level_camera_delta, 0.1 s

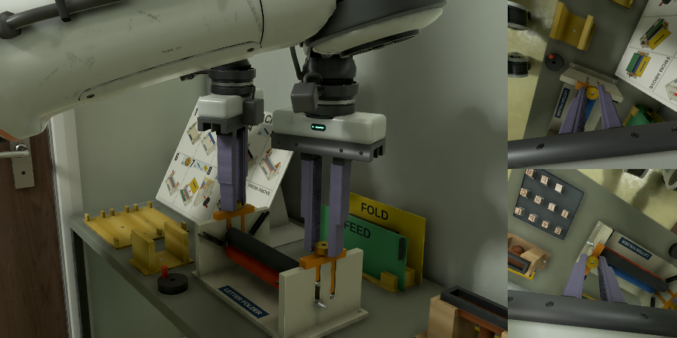R 88 275 648, 0 100 0, -84 0 55, 21. L -32 275 817, 0 100 0, 42 0 91, 21. Base. Camera 1140, 0 27 96, 100 0 0

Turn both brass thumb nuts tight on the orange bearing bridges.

R501500500500551500490 L501500500500554500492 B500500500
